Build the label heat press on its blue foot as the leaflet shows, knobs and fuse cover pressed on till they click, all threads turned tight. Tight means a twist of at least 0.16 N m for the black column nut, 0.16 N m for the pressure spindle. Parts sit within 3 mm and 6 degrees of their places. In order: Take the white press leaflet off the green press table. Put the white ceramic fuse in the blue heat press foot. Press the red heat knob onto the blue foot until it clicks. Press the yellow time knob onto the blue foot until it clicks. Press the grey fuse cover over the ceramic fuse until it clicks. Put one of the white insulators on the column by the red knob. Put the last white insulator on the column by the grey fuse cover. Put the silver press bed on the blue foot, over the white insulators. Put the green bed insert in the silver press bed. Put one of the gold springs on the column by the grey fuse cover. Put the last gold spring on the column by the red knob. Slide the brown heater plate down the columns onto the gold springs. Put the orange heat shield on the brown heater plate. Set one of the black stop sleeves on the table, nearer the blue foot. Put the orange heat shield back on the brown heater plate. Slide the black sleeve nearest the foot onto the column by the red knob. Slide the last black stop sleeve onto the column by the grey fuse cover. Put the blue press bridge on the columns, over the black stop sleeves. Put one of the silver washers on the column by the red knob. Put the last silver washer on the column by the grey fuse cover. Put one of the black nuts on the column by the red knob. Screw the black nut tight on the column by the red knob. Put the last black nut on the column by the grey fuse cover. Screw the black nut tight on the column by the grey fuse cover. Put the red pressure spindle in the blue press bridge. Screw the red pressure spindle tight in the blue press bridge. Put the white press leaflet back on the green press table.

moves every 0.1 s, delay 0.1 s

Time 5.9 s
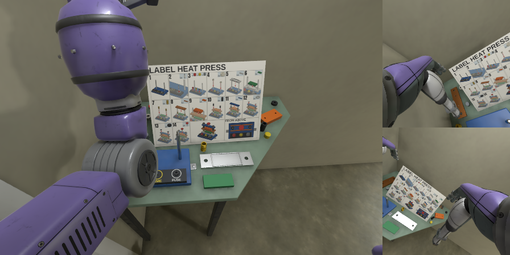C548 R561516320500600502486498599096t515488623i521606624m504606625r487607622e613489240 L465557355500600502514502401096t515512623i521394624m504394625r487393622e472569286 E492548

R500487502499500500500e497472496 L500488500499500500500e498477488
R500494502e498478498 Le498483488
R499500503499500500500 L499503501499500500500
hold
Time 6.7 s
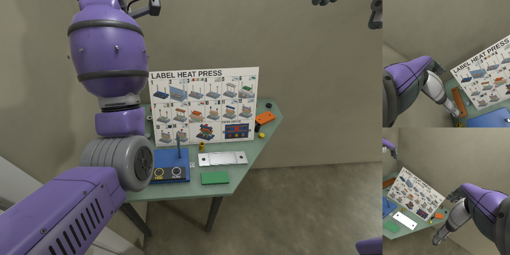C548 R559521327500600500486500599096t515488623i521606624m504606625r487607622e610486246 L464563362500600500514500401096t515512623i521394624m504394625r487393622e470568287 E492548

R503500500500501500500
R509501500500503501500
R518503500500505503500 L500499500
R528506500500508504500
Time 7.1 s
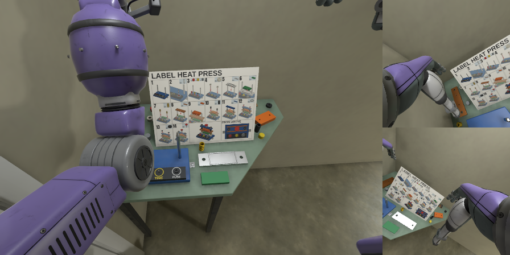C548 R562521327499600500489500599096t515488623i521606624m504606625r487607622e611487245 L464563362500600500514500401096t515512623i521394624m504394625r487393622e470568287 E492548

R535511500499510505500
R538517500498511506500
R538524500496511507500
R534531501495511508500
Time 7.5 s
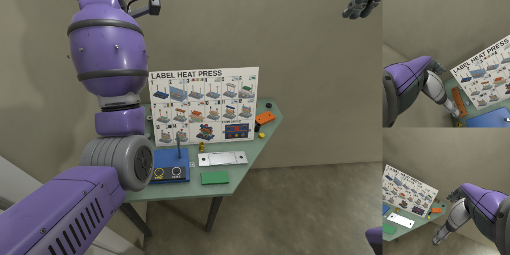C548 R576527327490599498503502600096t515488623i521606624m504606625r487607622e618498243 L464563362500600500514500401096t515512623i521394624m504394625r487393622e469568287 E492548

R527539503493510508500e513544505
R515543506492508507500e509546513
R503545509492505505500e504546522
R490546513491502504500e500548531
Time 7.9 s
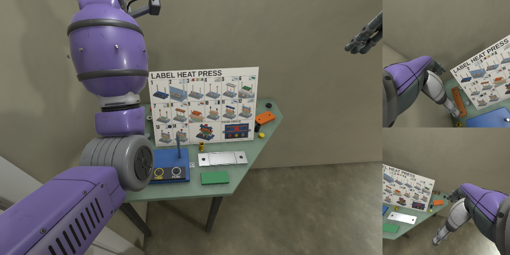C548 R585546330477597489516515598096t515488623i521606624m504606625r487607622e624522248 L464563362500600500514500401096t515512623i521394624m504394625r487393622e469568288 E492548

R478541515491499502500e493543537
R468535517492497499500e487536543
R463526517494496496500e483526543
R461519516496494494500e479517543
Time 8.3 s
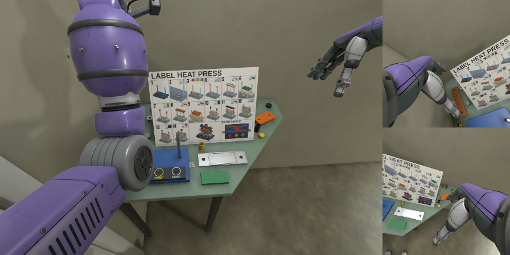C548 R575560335476595479513525596096t515488623i521606624m504606625r487607622e621535260 L464563362500600500514500401096t515512623i521394624m504394625r487393622e469568287 E492548

R460512515497494492500e477510542
R464507512499494491500e478503536
R468503510500495491500e479499531
R474499508501496493500e482496524
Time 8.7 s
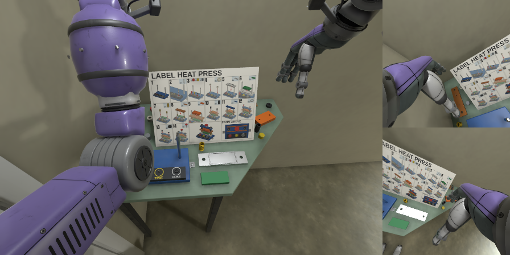C548 R560565341490596473508528596096t515488623i521606624m504606625r487607622e612540277 L464563362500600500514500401096t515512623i521394624m504394625r487393622e470568287 E492548

R481499505501497494500e487496517
R488499503501498496500
R495499502501499498500
hold
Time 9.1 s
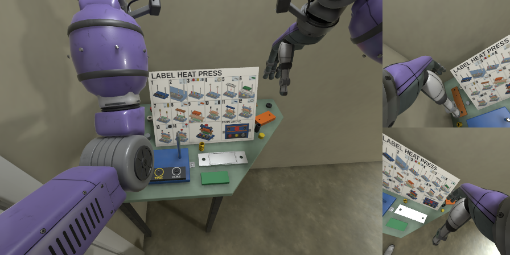C548 R553564343498597474506526596096t515488623i521606624m504606625r487607622e606539286 L464563362500600500514500401096t515512623i521394624m504394625r487393622e470568287 E492548

hold
hold
B500498503
B501493512
B503486525
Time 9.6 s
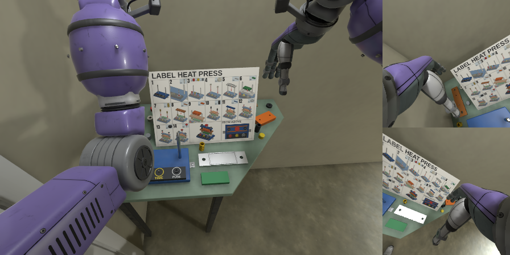C548 R553564343499597475506525597096t515488623i521606624m504606625r487607622e606539286 L465563362500600500514500401096t515512623i521394624m504394625r487393622e470568288 E492548

B505479537
B507473547
B508468554
B509466558
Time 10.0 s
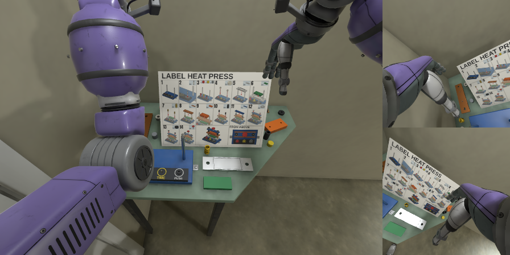C548 R553564343499597475506525596096t515488623i521606624m504606625r487607622e606539283 L464563362500600500514500401096t515512623i521394624m504394625r487393622e469568288 E492548

B508467557
B508469555
B507473549
B506478540
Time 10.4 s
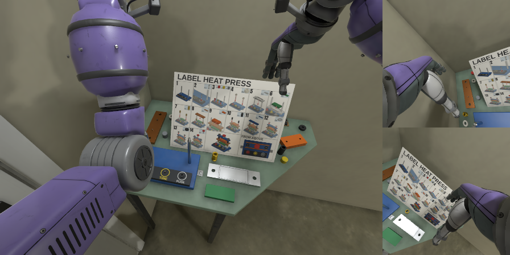C548 R553564343498597474506526596096t515488623i521606624m504606625r487607622e605539284 L464563362500600500514500401096t515512623i521394624m504394625r487393622e469568287 E492548

B504484529
B502490517
hold
hold
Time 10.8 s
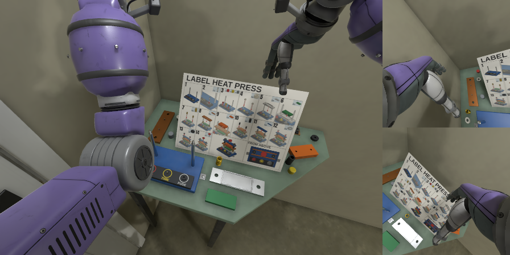C548 R553565343498597474506526596096t515488623i521606624m504606625r487607622e605539286 L464563362500600500514500401096t515512623i521394624m504394625r487393622e469568287 E492548

hold
R499500500
hold
hold
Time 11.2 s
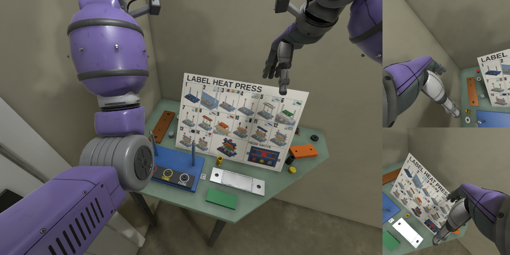C548 R553564343498597475506526596096t515488623i521606624m504606625r487607622e606539286 L464563362500600500514500401096t515512623i521394624m504394625r487393622e469568287 E492548

hold
hold
E495501
E479504
E462506
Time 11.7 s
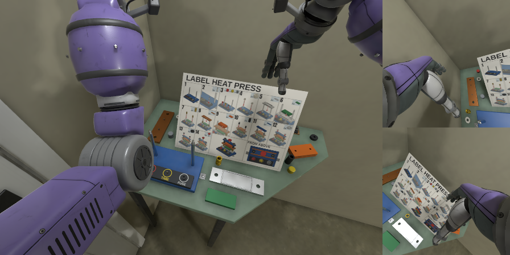C549 R550564344499597475504526597096t515488623i521606624m504606625r487607622e604539289 L461563361500600500517500401096t515512623i521394624m504394625r487393622e468568287 E490549

E459507
hold
hold
hold
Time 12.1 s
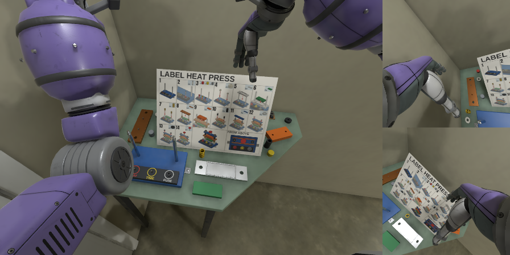C550 R534564350502597475491526596096t515488623i521606624m504606625r487607622e595538302 L444562355500600500530500404096t515512623i521394624m504394625r487393622e461567282 E483550

hold
hold
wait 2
R495496514497503500500t500504501i500496501m500496500r500496500 L506514491506495499500e502524486
R489493529493506500500t500510501i500490501m500490500r500490500 L513527480512491497500e502547470
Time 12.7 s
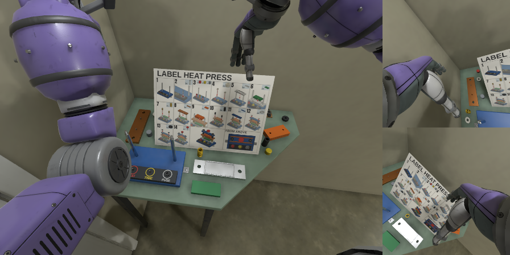C550 R533564351503597474491526596096t515488623i521605624m504606625r487607622e595538303 L443562355500600501531501405096t515512623i521394624m504394625r487393622e460567282 E482550

R485500539492507499500t500510501i500488501m500488500r500488500 L516535469513490494500e497555458
R484508543493507499500t500512500i500488500m500488500r500488500 L517534462511491492500e490551453
R484517543493506500500t500512500i500489500m500488500r500488500 L516534456506493491500e484545452
R485523541493506500500t500512500i500489500m500488500r500488500 L514534454503495491500e479537453
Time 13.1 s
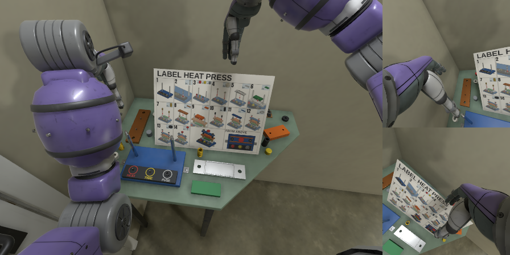C550 R527564367500593463500537593075t515502624i521590626m504592625r488592622e580537313 L450576342507598519545514412096t515512623i521394624m504394625r487393622e459588266 E482550

R486525539494506500500t500513500i500489500m500488500r500488500 L510532453500496491500e473530454
R486526535495506500500t500512500i500489500m500489500r500489500 L507533452497497491500e469523454
R489524529496505500500t500510499i500495499m500498499r500495500 L505532454494498492500e467516457
R492520522497504500500t500499500i500499500m500499500 L504533455492498493500e465511458
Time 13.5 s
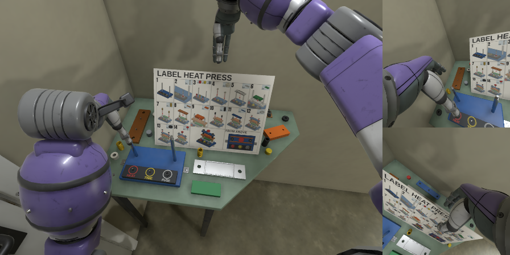C550 R521575382495588453508547588045t515517624i521576626m504577625r488577622e561536319 L454590322517597519551508415096t515512623i521394624m504394625r487393622e448601246 E482550

R496512513t500501500i500499500m500497500r500498500 L502534455490499494500e462506459
Rt501511498i500492499r500498500 L500535456489500495500e468503459
Rt500501500i500498500m500499500 L499537457488501497500e481503459
Rt500507499i500496499m500497499 L499539459487502497500
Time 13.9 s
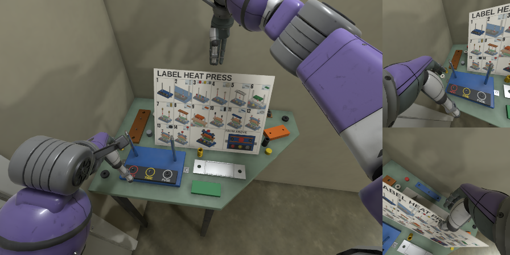C550 R519579387494587451510549587035t516524623i521572625m504575625r488575622e549534320 L455605303524597507553493415096t515512623i521394624m504394625r487393622e434605228 E482550

R500501500t499495501i500503501m500499500 L498539463486503498500
L497542465486505499500
Rm500501501 L495544468486505500500
Ri500501500 L494547470486505500500
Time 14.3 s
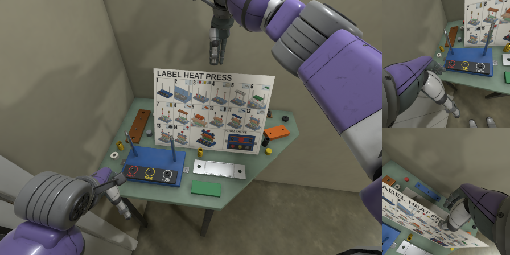C550 R519579387494587452510549587039t515520624i521574626m504574625r488575622e549534320 L454624285526595484547473416096t515512623i521394624m504394625r487393622e430605208 E482550

L494548473487506500500
L493548475488506500500
L492550475488505500500
L492551476489505500500
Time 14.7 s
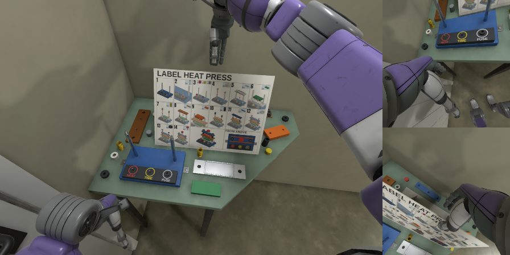C550 R519579387494587452510548587040t515520624i521574626m504575626r488575622e549534320 L451645273524590464540457419096t515512623i521394624m504394625r487393622e428603198 E482550

L492550477491505500500
L492549477492505501500e502498489
L491550476493505501500
L491549476494504500500
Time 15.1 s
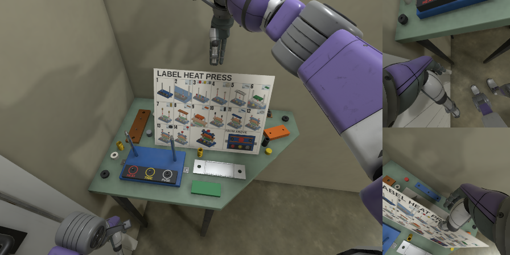C550 R519579387494587452510548587040t515520624i521574626m504575626r488575622e549534320 L447666262520585451534447422096t515512623i521394624m504394625r487393622e428602194 E482550

L491549474495504500500
L491548473495503501500
L491546472496503502500
L491546470496503501500
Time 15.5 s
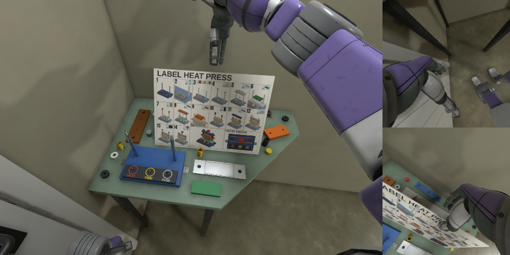C550 R519579387494587452510548587040t515520624i521574626m504575626r488575622e549534320 L443687250517581443531441425096t515512623i521394624m504394625r487393622e429602192 E482550

L491544468497503501500
L490543466497502502500
L490542464498502502500
L490539462498502502500
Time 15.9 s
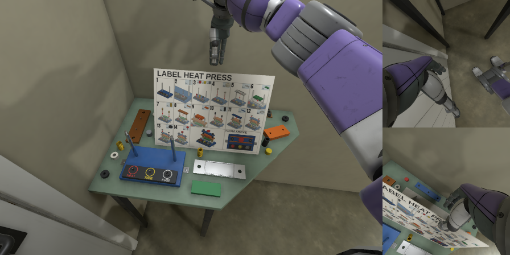C550 R519579387494587452510548587040t515520624i521574626m504575626r488575622e549534320 L439703238514578439529438427096t515512623i521394624m504394625r487393622e430602192 E482550

L490537459498502502500
L490533459499502502500
L489531456499502503500
L488528453499502503500
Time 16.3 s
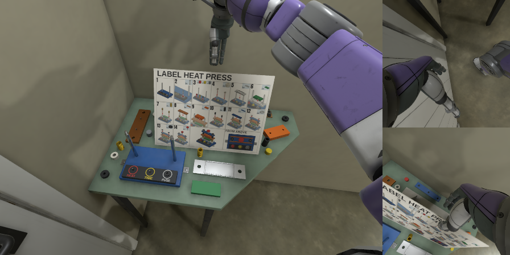C550 R519579387494587452510548587040t515520624i521574626m504575626r488575622e549534320 L435719220510576436529436428096t515512623i521394624m504394625r487393622e433603193 E482550

L488524453500502503500
L487520451500501503500
L486515449500501504500
L487512450500502504500
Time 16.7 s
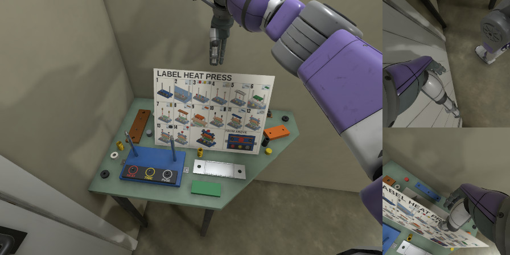C550 R519579387494587452510548587040t515520624i521574626m504575626r488575622e549534320 L428729197504576435530437428096t515512623i521394624m504394625r487393622e437604193 E482550

L492506468
L497502491
L500500499
hold
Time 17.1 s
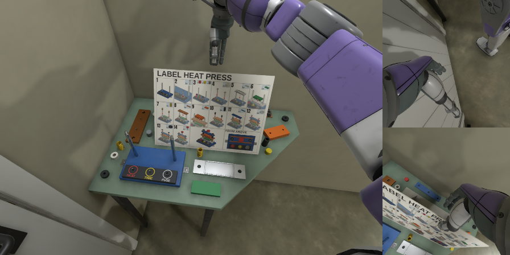C550 R519579387494587452510548587040t515520624i521574626m504575626r488575622e549534320 L426731188502576436530438428096t515512623i521394624m504394625r487393622e438605195 E482550

hold
R500508496t500503500i500497500m500497500r500497500
R499515492t501508499i500495499m500497499
R500518491t500502500i500498500m500498500 L500500500
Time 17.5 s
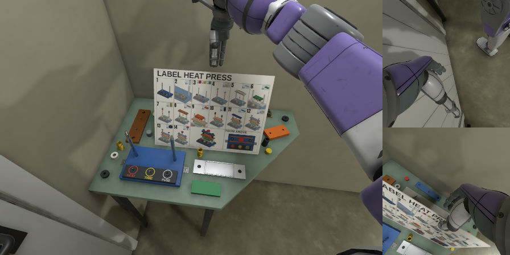C550 R519582385495587452510548587035t515522624i521572625m504572625r488573622e552537320 L426731188502576435530438428096t515512623i521394624m504394625r487393622e439605194 E482550

R500516491t501509498i500495499m500497499
R499517491t500498500i500501500m500499500
R498515492
R499510494m500501500
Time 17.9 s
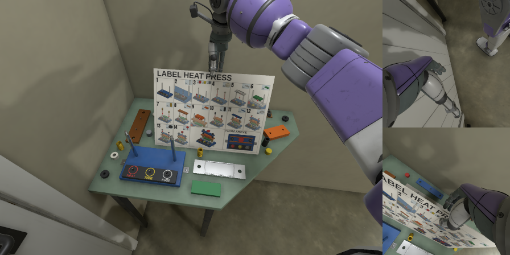C550 R519588382494588452510548587029t515526623i521570625m504571625r488572622e556542319 L426731189502576435530438428096t515512623i521394624m504394625r487393622e438605194 E482550

hold
hold
hold
Rt500504500i500496500m500496500r500495500
hold
